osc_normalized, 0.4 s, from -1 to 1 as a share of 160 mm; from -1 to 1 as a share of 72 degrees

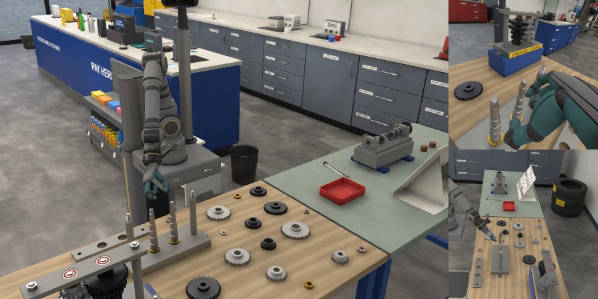R 432 -237 1011, 53 21 -82, 37 -93 0, 26, tips 13 12 91, 13 66 91, 5 36 62. Base. Camera 1540 -784 1733, -74 53 -41, 58 81 0

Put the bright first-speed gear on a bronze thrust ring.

[0.152, 0.103, 0.120, -0.001, 0.002, 0.009, 0.35, 0.000, 0.000, 0.000, 0.000, 0.000, 0.000, 0.000, 0.000, 0.000, 0.000, 0.000, 0.000]
